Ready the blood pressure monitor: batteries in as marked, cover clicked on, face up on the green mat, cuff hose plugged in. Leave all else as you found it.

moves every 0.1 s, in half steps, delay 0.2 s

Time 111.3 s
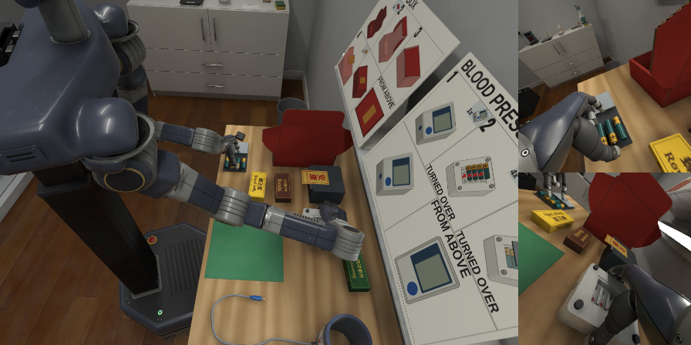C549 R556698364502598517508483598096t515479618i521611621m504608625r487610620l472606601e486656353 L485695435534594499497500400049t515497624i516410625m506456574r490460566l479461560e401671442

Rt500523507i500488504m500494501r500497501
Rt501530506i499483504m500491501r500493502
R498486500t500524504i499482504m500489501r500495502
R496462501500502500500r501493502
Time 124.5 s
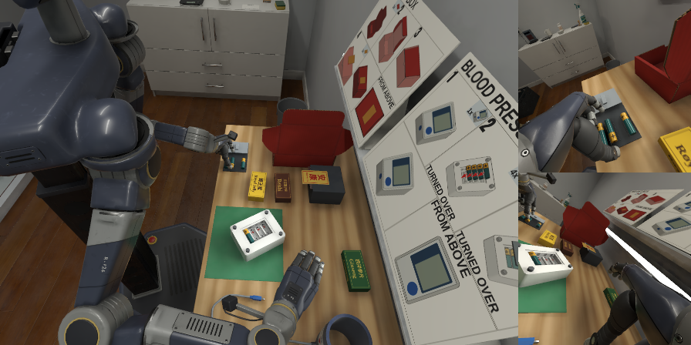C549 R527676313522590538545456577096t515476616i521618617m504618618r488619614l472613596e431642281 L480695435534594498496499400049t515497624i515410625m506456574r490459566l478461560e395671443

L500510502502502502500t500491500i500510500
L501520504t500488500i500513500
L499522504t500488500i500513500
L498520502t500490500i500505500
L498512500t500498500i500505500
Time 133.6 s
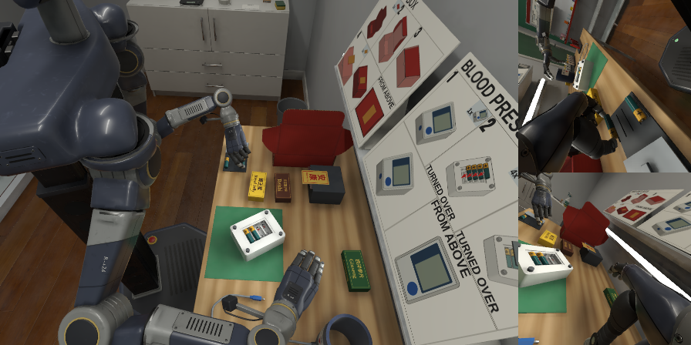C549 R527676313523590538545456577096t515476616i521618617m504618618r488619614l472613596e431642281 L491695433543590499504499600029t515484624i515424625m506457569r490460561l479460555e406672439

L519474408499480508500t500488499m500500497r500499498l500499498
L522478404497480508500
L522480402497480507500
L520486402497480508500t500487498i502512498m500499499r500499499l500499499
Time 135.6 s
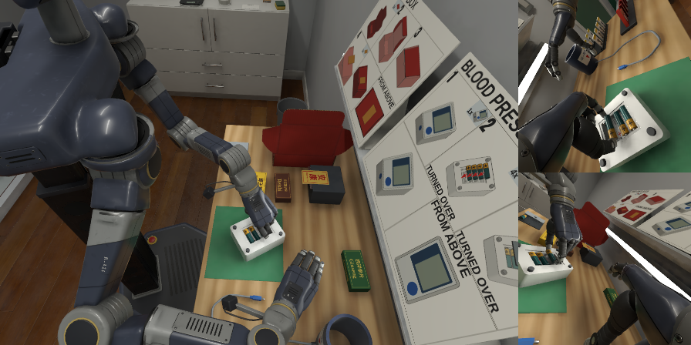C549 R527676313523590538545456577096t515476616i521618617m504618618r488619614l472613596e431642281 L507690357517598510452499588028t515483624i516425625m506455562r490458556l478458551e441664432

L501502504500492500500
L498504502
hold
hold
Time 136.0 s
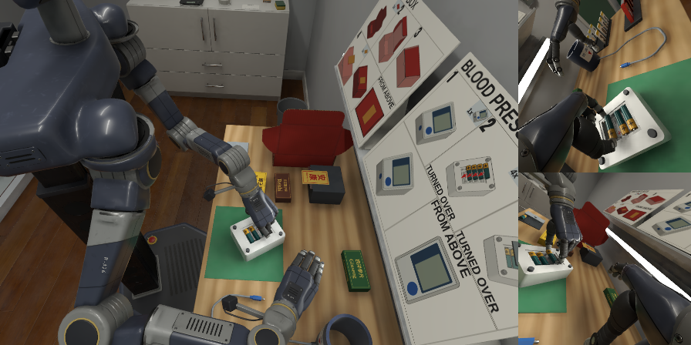C549 R527676313523590538545456577096t515476616i521618617m504618618r488619614l472613596e431642281 L508690357516598511447499585028t515483624i516425625m506455562r490458556l478458551e441664432

hold
L498500500t500494499i500506499
Lt499500500i500500501
Lt500501500i500498500
Lt500502500i500496500
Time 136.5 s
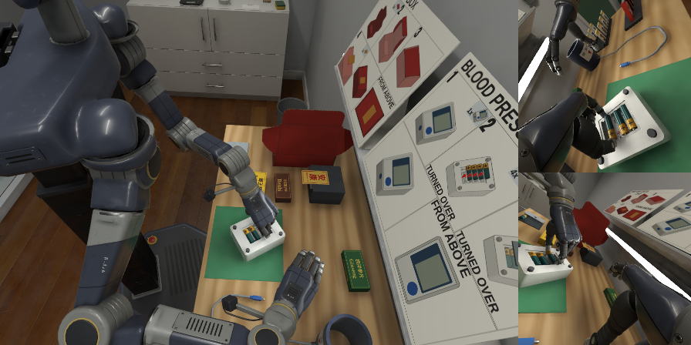C549 R527676313523590538545456577096t515476616i521618617m504618618r488619614l472613596e431642281 L508690358516598511447499585028t515483624i515426625m506455562r490458556l478458551e441664432

L498502500t500503500i500495500
Lt500507500i500489500m500501503r500501502l500501501
Lt501513500i500481500m500501506r501503503l500500503
L498500500t501511500i500478499r500501506l500501503
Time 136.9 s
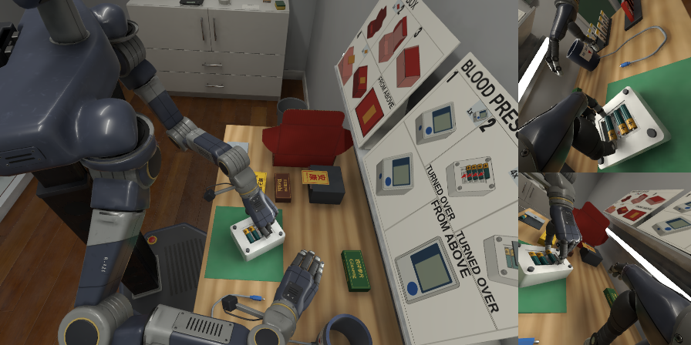C549 R527676313523590538545456578096t515476616i521618617m504618618r488619614l472613596e431642281 L508691358516598511447499585031t515486624i515426625m506455562r490458556l478458551e441664432

L498496500t500505500i500479499m500500506r500501504l501502506
L498488500t500499500i500484498m500500506r500500503
L495470509500502498500t500498500i500493499r500500502l500500503
L487458524497506496500i500506501m500500503r500500502l500500502
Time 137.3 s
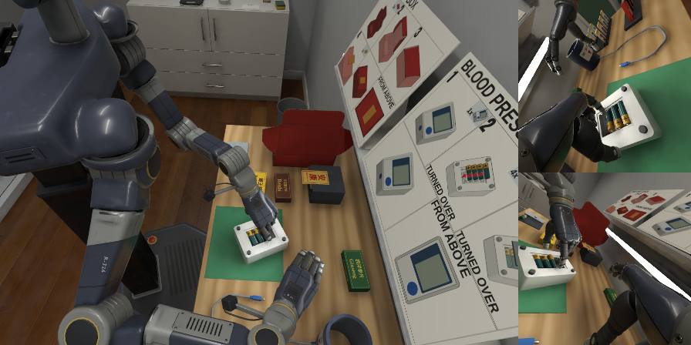C549 R527676313523590538545456578096t515476616i521618617m504618618r488619614l472613596e431642281 L507690358516598511447499585052t515499624i515408625m506456569r490460561l478460555e441664432

L474470554497514494500i500509501r500500502
L461486582497520490500i500508501r500500502
L455492595494522489500r500500502
L455494595495522491500
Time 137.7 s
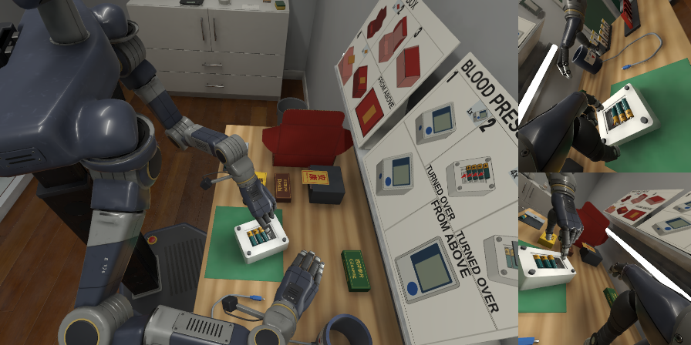C549 R527676313522590538545456577096t515476616i521618617m504618618r488619614l472613596e431642281 L505684363520598509452502588050t515497624i515406625m506456574r490460564l478461559e437666435

L457498595497522490500
L457502595499522490500
L455508595501520492500
L457512595503520493500
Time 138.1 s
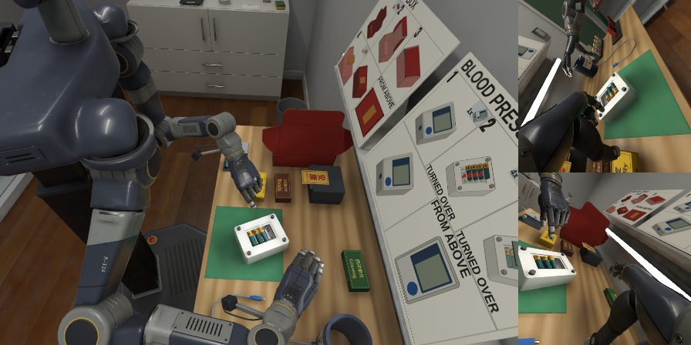C549 R527676313523590538545456577096t515476616i521618617m504618618r488619614l472613596e431642281 L496682384529596500467509594049t515497624i515410625m506456574r490460566l478461559e417671442

L457516595505518493500
L457520593507518493500
L457522591509516495500
L459524591510516497500
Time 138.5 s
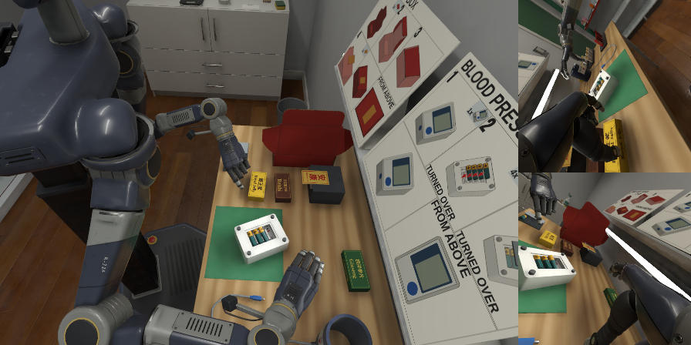C549 R527676313523590538545456577096t515476616i521618617m504618618r488619614l472613596e431642281 L487684405535594497482510598049t515497624i515410625m506456574r490460566l478461559e400672439

L459526591510516497500
L462528584509514495500
L471530563508512497500
L479530539506510497500
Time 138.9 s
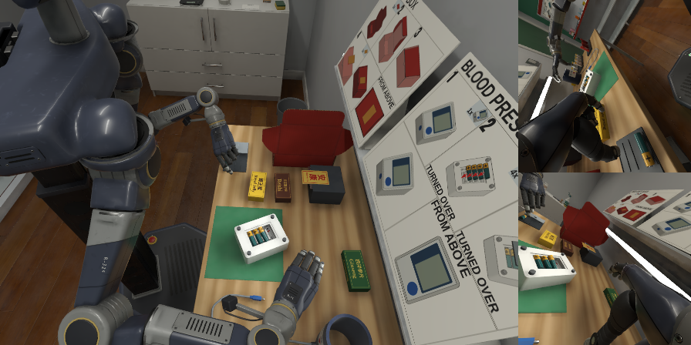C549 R527676313523590538545456577096t515476616i521618617m504618618r488619614l472613596e432642281 L479689425539592498495504600049t515497624i515410625m506456574r490460566l478461559e394671434

L489518522
L495506507
hold
hold
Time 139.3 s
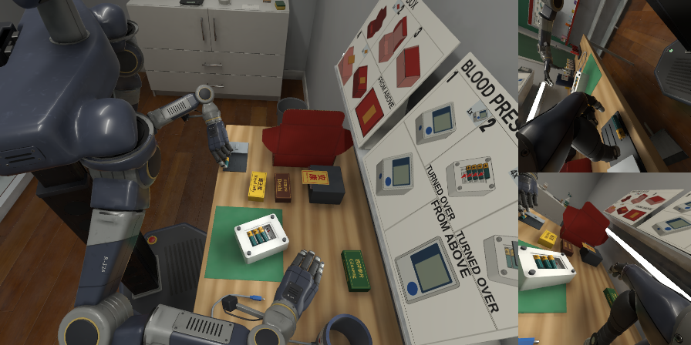C549 R527676313523590538545456577096t515476616i521618617m504618618r488619614l472613596e432642281 L475695435542591499502500600049t515497624i515410625m506456574r490460566l478461559e393670431

L498510500500504500500t500495500i500505500
L498522498500508500500t500487500i500513500
L500524500t500487500i500513500
L500520500500502500500t500489500i500511500
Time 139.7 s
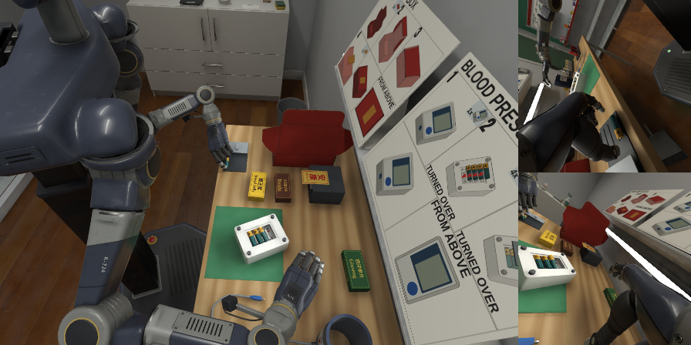C549 R527676313523590538545456577096t515476616i521618617m504618618r488619614l472613596e432642281 L474697434542591498504500600045t515494624i515413625m506456574r490460566l478461559e393670431

L498512500t500498500i500503500
Lt501495500i500505500m500500498r500499498l501500498
Lt502490499i501509499m500500497r500500497
Lt501490499m500500497r500500497l501500497
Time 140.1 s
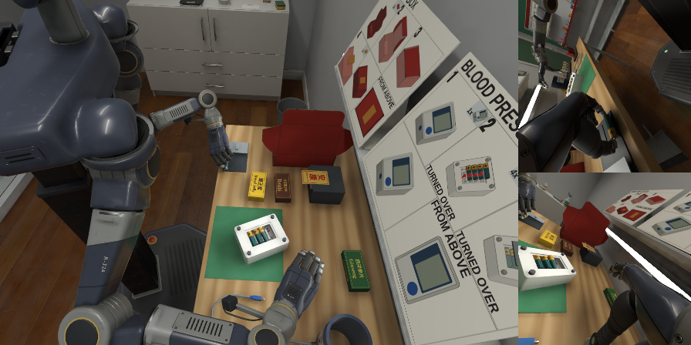C549 R527676313523590538545456577096t515476616i521618617m504618618r488619614l472613596e432642281 L475700434541591498506500600031t514485624i515423625m506456574r490460566l478461559e393670431

Lt501487498i501512498m500500497r500500497
L498496502i501512498m500500497r500500497l500500498
L498476500m500500497r500500497l500500498
L501454494500498500500m500500497r500500497l500499498
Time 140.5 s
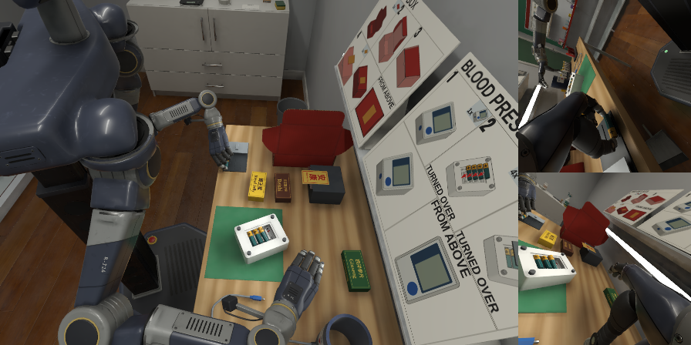C549 R527676313523590538545456577096t515476616i521618617m504618618r488619614l472613596e432642281 L475700434541591497506500600029t515484624i515424625m506456570r490460562l479461556e393670431

L514446472500494502500
L525450450501490504500m500500497r500499497l500499498
L536464430501488504500
L543476417499488504500t500488498m500500497l500499498
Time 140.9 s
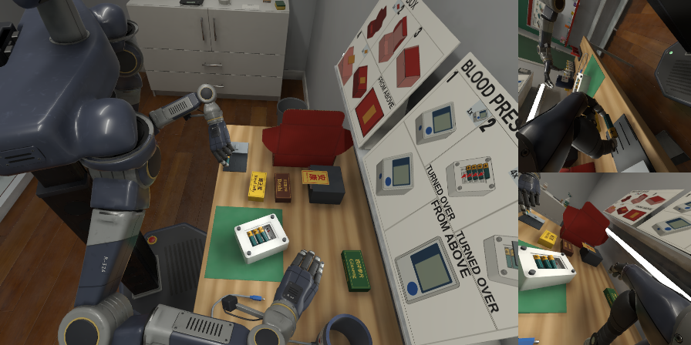C549 R527676313523590538545456577096t515476616i521618617m504618618r488619614l472613596e432642281 L477691430540592499503500600029t515484624i515424625m506456567r490460559l479460554e395671433

L544480413499486504500
L544482413498486502500m500499498r499499499l500499499
L544486413498486502500
L544488411499486504500
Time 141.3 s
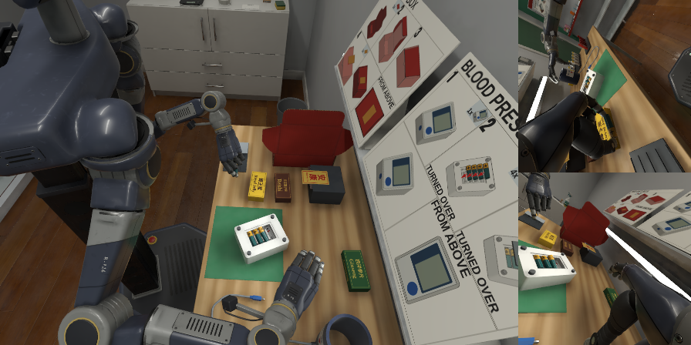C549 R527676313523590538545456577096t515476616i521618617m504618618r488619614l472613596e431642281 L486685411536593503493499600029t515484624i515424625m506456563r490459557l478459552e401672438

L546490411499486504500r500498499
L546494411498486502500
L546498411498486502500
L546500411496486503500
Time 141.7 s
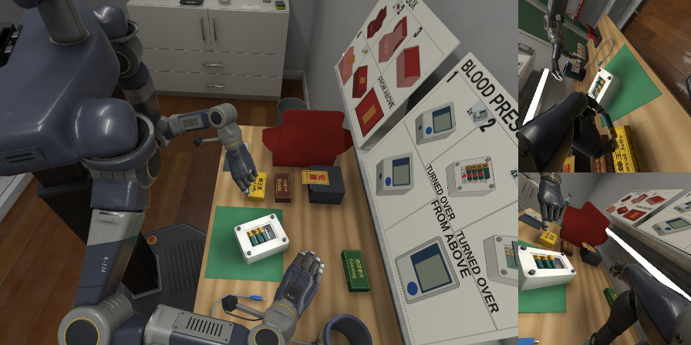C549 R527676313523590538545456578096t515476616i521618617m504618618r488619614l472613596e431642281 L497683391532594507482499598030t515484624i515424625m506455563r490457556l478458551e416671442

L546502413496486503500
L546504413498486502500
L546504415499486504500
L541508421496486503500
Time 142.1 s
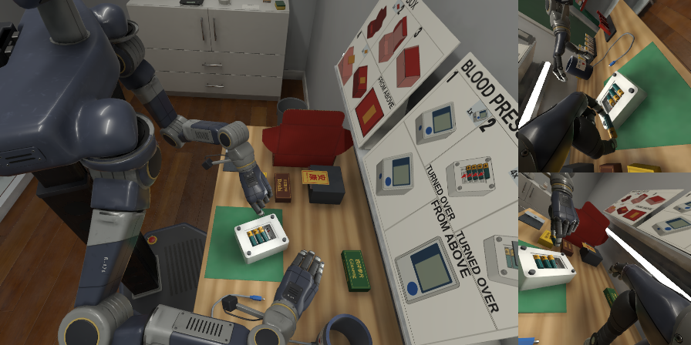C549 R527676313523590538545456578096t515476616i521618617m504618618r488619614l472613596e431642281 L507684371528595509471499596030t515484624i515424625m506455563r490457556l478458551e433667439

L526522446496490501500
L512534474498494500500
L505524493498496500500
hold
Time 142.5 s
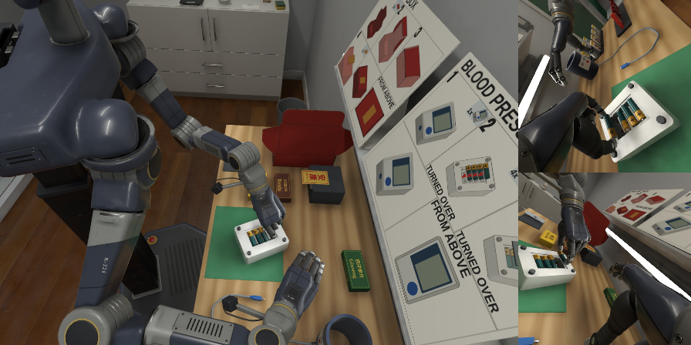C549 R528676313522590538545456577096t515476616i521618617m504618618r488619614l472613596e431642281 L514688356525596510463499593030t515484624i515424625m506455563r490457556l478458551e445661431

hold
hold
L499498504498504498500
L499498506495508497500
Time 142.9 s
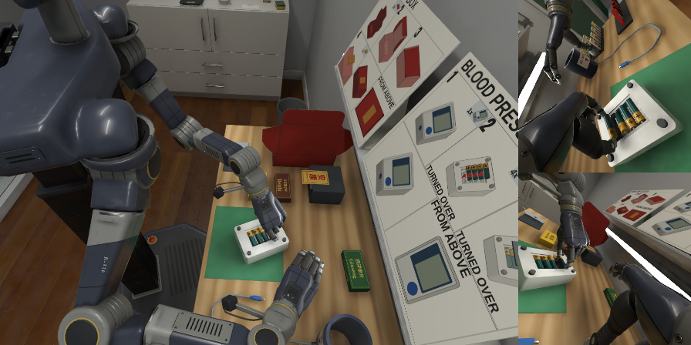C549 R527676313523590538545456577096t515476616i521618617m504618618r488619614l472613596e431642281 L515690356525596510462500592030t515484624i515424625m506455563r490457556l478458551e445661430

hold
L498502502
hold
hold
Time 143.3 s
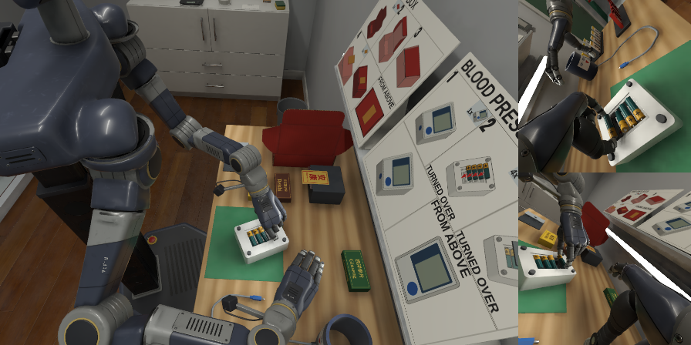C549 R527676313523590538545456577096t515476616i521618617m504618618r488619614l472613596e431642281 L515690356526596507465503594030t515484624i515424625m506455563r490457556l478458551e444662431

hold
L496500503t501491499i501509499
Lt500497500i500503500
L498500502t500501500i500499500
Lt500502500i500498500
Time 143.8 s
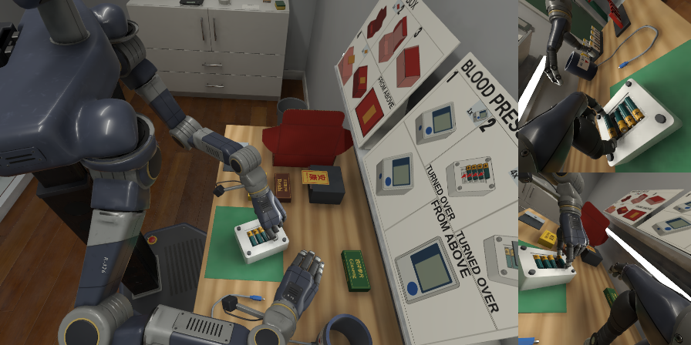C549 R527676313523590538545456577096t515476616i521618617m504618618r488619614l472613596e431642281 L515690356526596507465502594030t515484624i515423626m506455563r490457556l478458551e444662431

Lt500504500i500497500
Lt500504500i500497500
Lt500504500
Lt500504500
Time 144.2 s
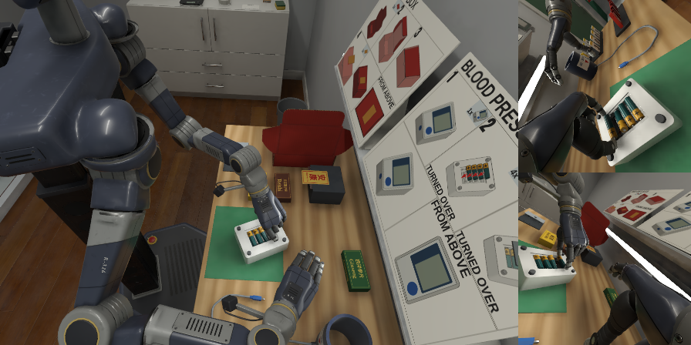C549 R527676313523590538545456577096t515476616i521618617m504618618r488619614l472613596e431642281 L515690356526596507465502594034t514486624i515420626m506455563r490457556l478458551e444662431

L498494500t501503500
L498490500498500502500
L501484494497500507500t501500500i500499500m500501503r500502502l500501502
L506482487496500513500t500499500m500501506r500501504
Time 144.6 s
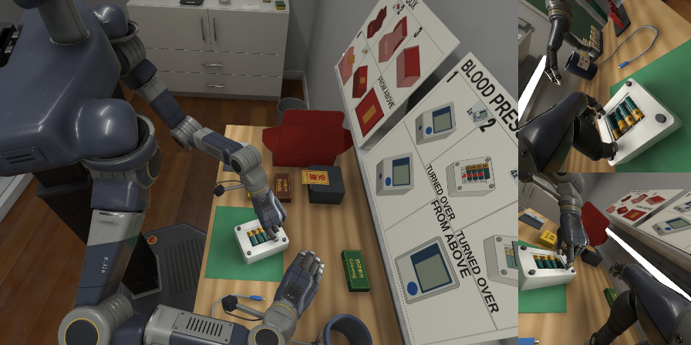C549 R527676313523590538545456577096t515476616i521618617m504618618r488619614l472613596e431642281 L515690356526596507465502594038t515490624i515419626m506455563r490457556l478458551e444662431

L511488476493500523500m500500507r500502507l501502505
L514496470492500529500t500499500m500500506l501501503
L512498470494500525500m500500505r500500504
L509498478495500519500m500501504r500500502l501501503
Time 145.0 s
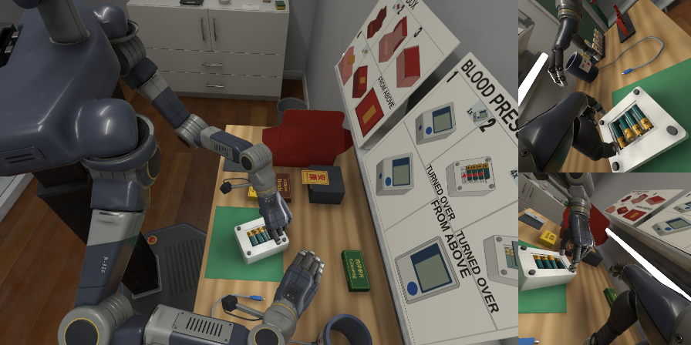C549 R527676313523590538545456578096t515476616i521618617m504618618r488619614l472613596e431642281 L517688352512599504465501594038t515490624i515418626m506456569r490459561l478460555e449658428

L503498490495500511500r500500502
Lr500500502
Lr500500502l500500502
Lr500501501
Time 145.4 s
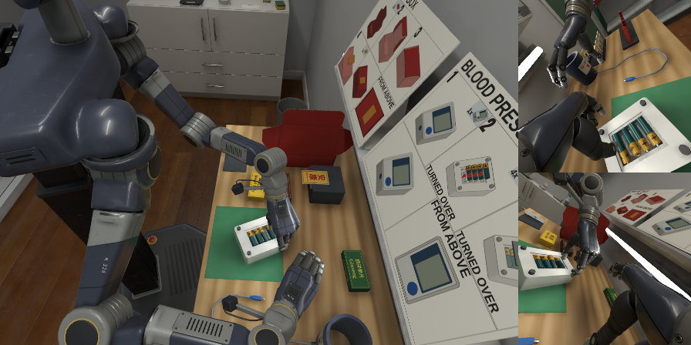C549 R527676313523590538545456577096t515476616i521618617m504618618r488619614l472613596e431642281 L518688348500600500465499594037t515489624i515418626m506457574r490459564l479461558e456652424

hold
L500504498
L499510496
L499514496
L498516498
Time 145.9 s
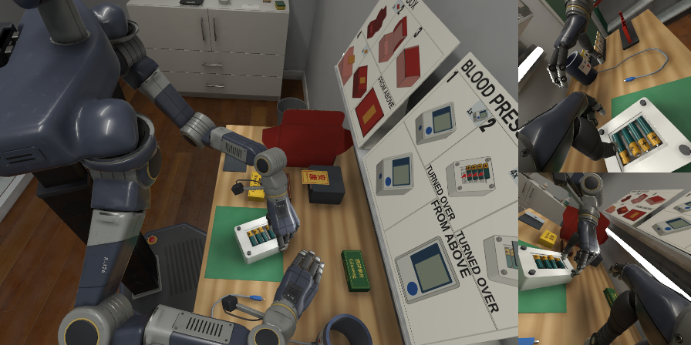C549 R527676313523590538545456577096t515476616i521618617m504618618r488619614l472613596e431642281 L518688347500600500465500594037t515489624i515418626m506457574r490460566l479461560e456652423

L498516500
L496516503
L496514503
L496506503t500500501
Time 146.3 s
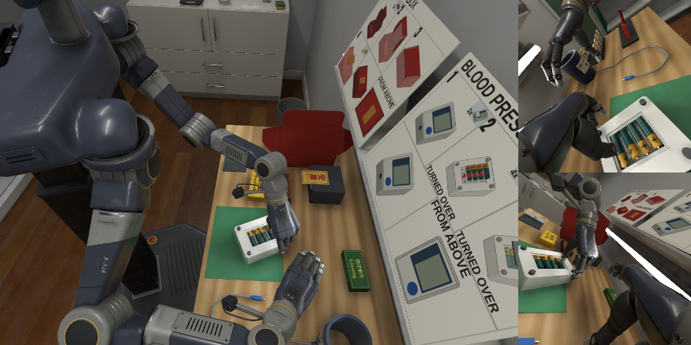C549 R527676313523590538545456577096t515476616i521618617m504618618r488619614l472613596e431642281 L518691347500600500465500594037t515489624i515418626m506457574r490460566l479461560e455652423

L493490505
L485476506
L468474505
L454486505
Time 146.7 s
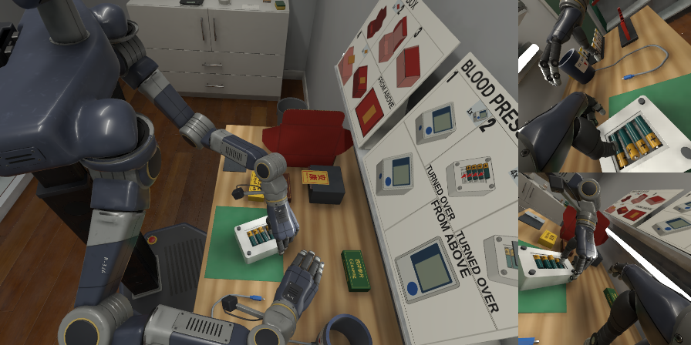C549 R527676313523590538545456577096t515476616i521618617m504618618r488619614l472613596e431642281 L518691347500600501465499594037t515489625i515418626m506457574r490460566l479461560e455653423

L466500503
L488510502
L502514500
L504514501
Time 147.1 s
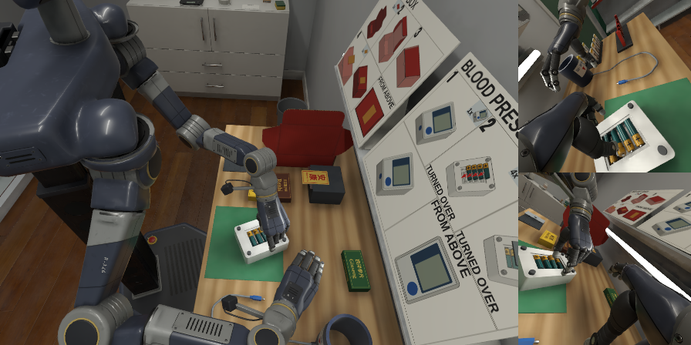C549 R527676313523590538545456577096t515476616i521618617m504618618r488619614l472613596e431642281 L511688348500600500465500594036t515489625i515418626m506457574r490460566l479461560e451656425

L504514501t500499499
L503516504
L502512502t499498499
L500506502
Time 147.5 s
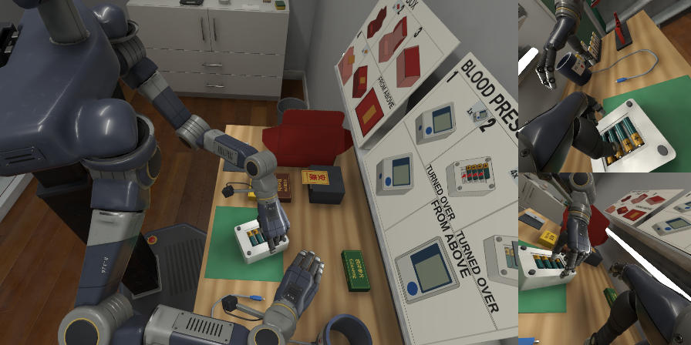C549 R527676313523590538545456578096t515476616i521618617m504618618r488619614l472613596e431642281 L512691348500600500465499594038t516490625i515418626m506457574r490460566l479461560e451656425

L498492500t498496500
L495478495t497496500
L484480484t499499501
L473494480
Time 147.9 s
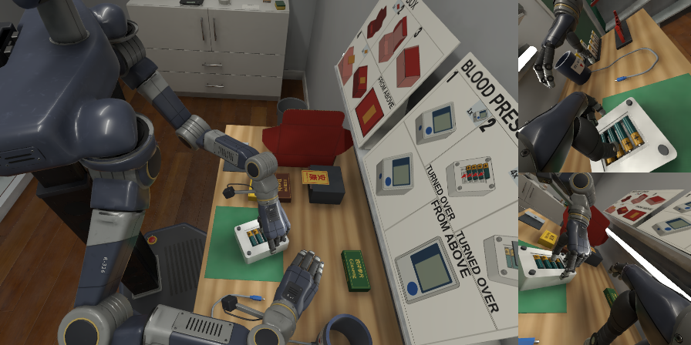C549 R527676313523590538545456577096t515476616i521618617m504618618r488619614l472613596e431642281 L512691348500600501465499594037t515489624i515418626m506457574r490460566l479461560e451656425

L478506487t501501500
L491512495
L498516500
L498516502
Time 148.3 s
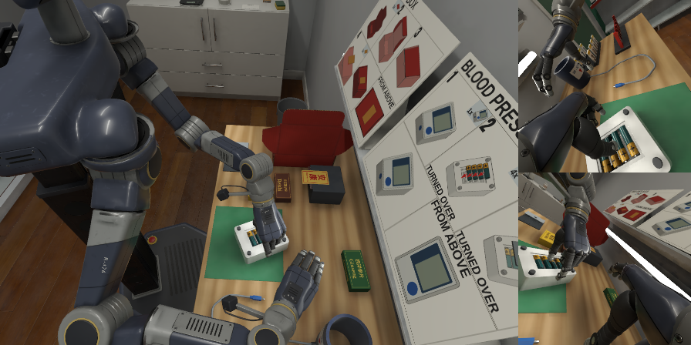C549 R527676313523590538545456577096t515476616i521618617m504618618r488619614l472613596e431642281 L509690344500600500465500594036t515488625i515418626m506457574r490460566l479461560e451657424

hold
hold
L496492501
L494480501t500499501
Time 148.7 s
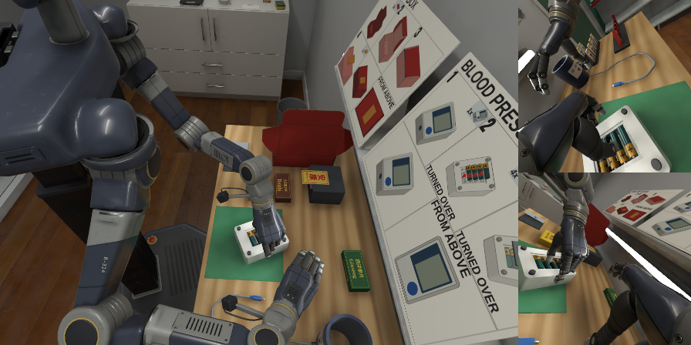C549 R527676313523590538545456578096t515476616i521618617m504618618r488619614l472613596e431642281 L509692344500600501465500594037t515489624i515418626m506457574r490460566l479461560e450657424

L481480495
L466494489
L472506490
L490514497
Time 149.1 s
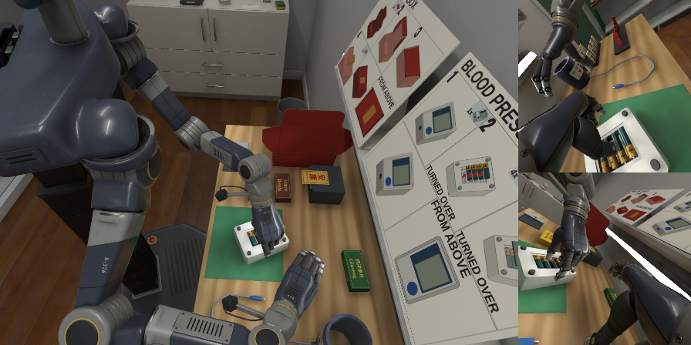C549 R528676313522590538545456577096t515476616i521618617m504618618r488619614l472613596e431642281 L507689343500600500465500594036t515488625i515418626m506457574r490460566l479461560e450657424

L498516502
L498516502
L498512502
L498506502t500500499
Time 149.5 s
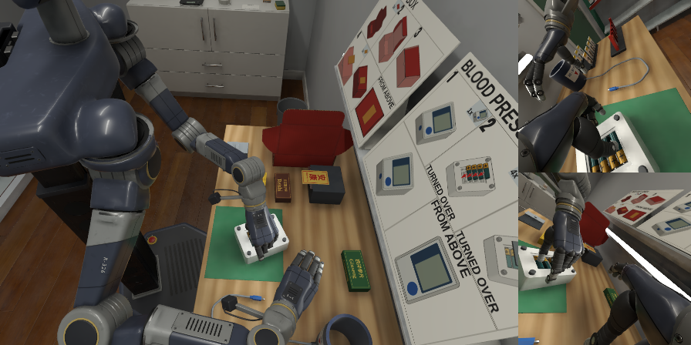C549 R527676313523590538545456577096t515476616i521618617m504618618r488619614l472613596e431642281 L504691342500600500465500594036t515489625i515418626m506457574r490460566l479461560e448658424

L498494502
L498476502
L498456502
L498452502
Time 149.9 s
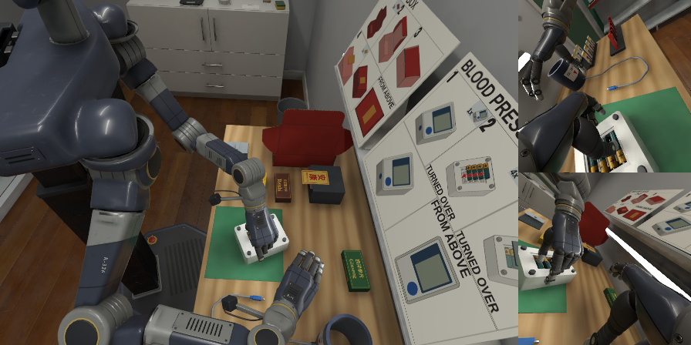C549 R527676313523590538545456577096t515476616i521618617m504618618r488619614l472613596e431642281 L504691342500600501465499594036t515488624i515418626m506457574r490460566l479461560e448658424

L498470502
L498490500
hold
hold
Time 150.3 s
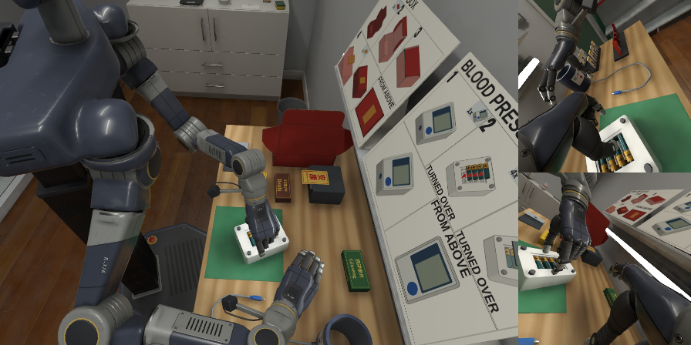C549 R527676313523590538545456577096t515476616i521618617m504618618r488619614l472613596e431642281 L504683342500600500465500594036t515489624i515418626m506457574r490460566l479461560e450657423

hold
Lt500503501i500496500
Lt500510502i500489501
Lt500517500i500482499
Lt500519498i500482498
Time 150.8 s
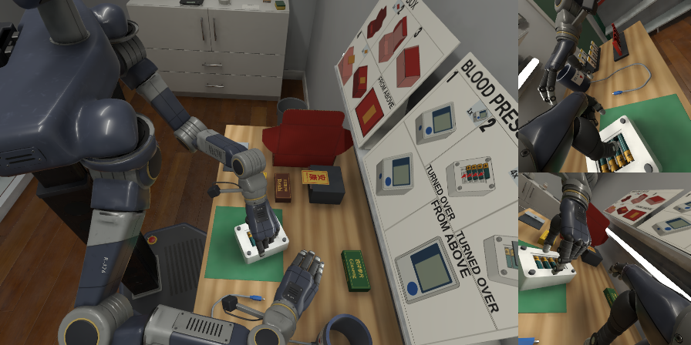C549 R527676313523590538545456577096t515476616i521618617m504618618r488619614l472613596e431642281 L504683342500600500465500594039t515491624i515415626m506457574r490460566l479461560e450657423

hold
hold
Lt500503499
hold
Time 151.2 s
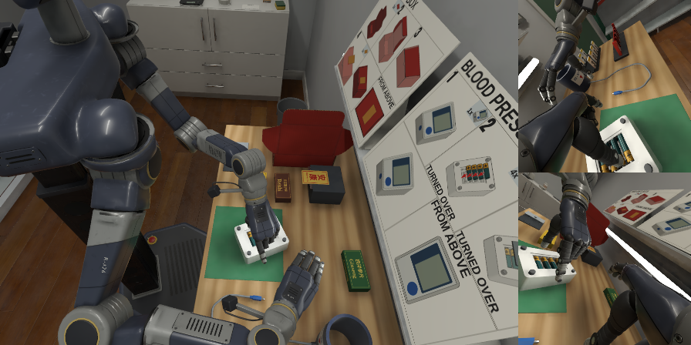C549 R527676313523590538545456577096t515476616i521618617m504618618r488619614l472613596e431642281 L504683342500600500465500594068t515510624i515396624m506457574r490460566l479461560e450657423

hold
L492496529498492498500t500488502i500511502
L487494561497484496500t500484500i500516499
L482496583497476496500t500484497i500515497
L480494598496472499500t500488491i500512488
L479494606495470497500t501488484i501512484
